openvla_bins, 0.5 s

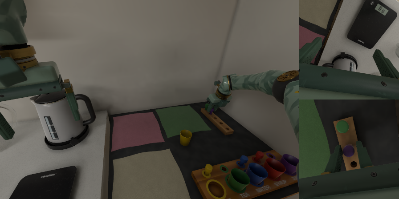R 371 59 755, -5 67 74, 98 -13 18, 30. L -226 50 273, 0 87 50, -88 24 -41, 110. Base. Head -28 30. Camera 1363, 0 -87 -50

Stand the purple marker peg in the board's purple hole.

128 128 128 128 128 128 42 128 128 128 128 128 128 255 128 128 128 128 128
